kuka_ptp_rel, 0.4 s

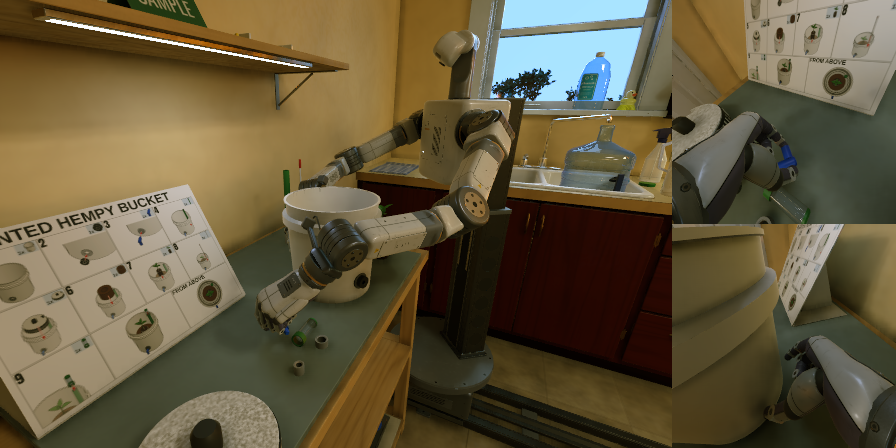R joints 65 0 -83 58 79 -29 41, 596 234 70, -29 63 -72, 91 41 0, 54, tips 15 0 125, 15 94 125, 6 44 74, -10 40 66, -21 39 59. L joints 48 42 -16 43 61 -56 -2, 695 527 49, 10 -33 -94, -95 -31 0, 17, tips 15 -23 124, 15 -65 125, 7 -44 65, -10 -41 57, -21 -40 52. Torso joints 705. Base. Camera 682 1088 456, -18 -92 -34, -98 19 1

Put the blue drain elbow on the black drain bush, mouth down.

R: PTP_REL {A1 0.00, A2 -0.03, A3 0.01, A4 -0.06, A5 0.04, A6 -0.01, A7 -0.05}
R: GRIP(54.3)
L: PTP_REL {A1 -1.19, A2 4.58, A3 2.66, A4 5.91, A5 8.26, A6 -11.05, A7 -11.46}
L: GRIP(2.2)
L: SET_thumb({thumb_x 0.0, thumb_y 1.2, thumb_z 0.5})
L: SET_middle({middle_x 0.0, middle_y -0.5, middle_z -1.0})
L: SET_ring({ring_x 0.1, ring_y -0.8, ring_z -1.1})
L: SET_little({little_x -0.5, little_y -1.2, little_z -1.1})
